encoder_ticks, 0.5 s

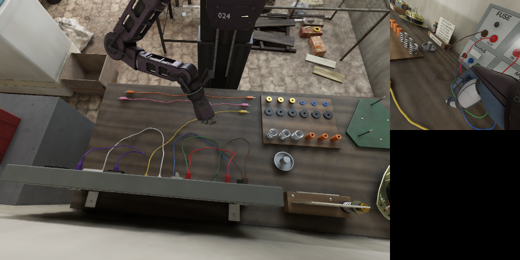R joints 23 50 -67 132 11 -54 62, 345 -40 83, 0 29 -96, 91 40 12, 11, tips 13 23 104, 13 56 105, 5 36 62, -8 34 55, -18 33 50. Torso joints 789. Base. Camera 651 -64 739, -36 -6 -93, -9 100 -3
2307,2617,1290,3555,2177,1434,2750,11,13,23,104,13,56,105,5,36,62,-8,34,55,-18,33,50,789,0,0,2048

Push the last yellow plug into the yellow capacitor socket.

2065,2443,1319,3556,1911,1384,3011,11,13,22,104,13,56,105,5,36,62,-8,34,55,-18,33,50,789,0,0,2048
